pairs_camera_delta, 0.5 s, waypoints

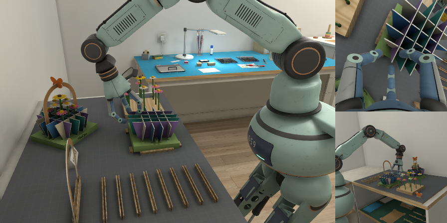R -130 10 931, 35 81 47, 24 41 -88, 44, tips 0 -31 147, 25 15 144, -26 15 147. Base. Camera 486, 0 -91 -41

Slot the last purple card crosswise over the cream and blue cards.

position x=+7 y=-60 z=+2 rotation rx=+1.6 ry=+11.9 rz=+9.2 grip=+4 thumb thumb_x=+0 thumb_y=+0 thumb_z=+0 index index_x=+4 index_y=+1 index_z=+4 middle middle_x=+0 middle_y=+0 middle_z=+0 | base forward=+0 left=+0 turn_left=+0.0
